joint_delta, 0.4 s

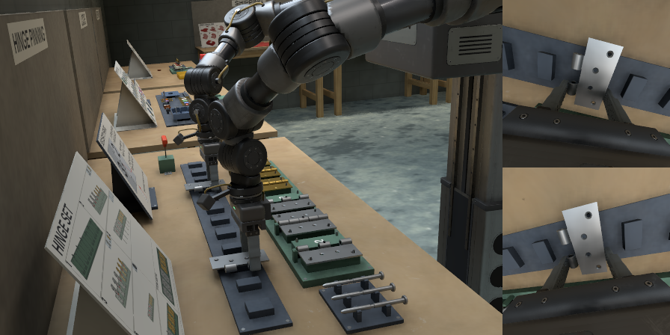R joints 78 28 -116 76 -53 0 -44, 550 -257 21, 0 8 -100, 6 -99 -8, 65. L joints 81 18 -123 81 -58 -6 -21, 522 211 21, 0 9 -100, 6 -99 -9, 64. Torso joints 923. Base. Camera 652 1135 514, -14 -94 -31, -98 17 -6

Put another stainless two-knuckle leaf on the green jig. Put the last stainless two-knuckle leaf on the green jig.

R540523521589458483553490 L534517515557470500530490 B500500500
